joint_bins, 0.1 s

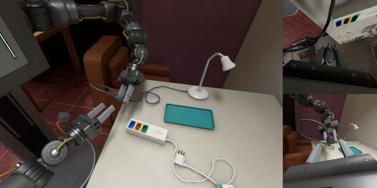R joints 63 20 -113 107 33 -3 -149, 436 125 155, 22 97 8, 88 -23 41, 58. L joints 78 63 -97 112 -29 26 27, 463 201 141, 2 -86 -52, 88 -23 41, 34. Torso joints 683. Camera 718 -163 569, -31 67 -67, 91 41 -2

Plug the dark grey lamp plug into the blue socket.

128 128 128 128 128 128 128 135 128 128 128 128 128 128 128 55 128
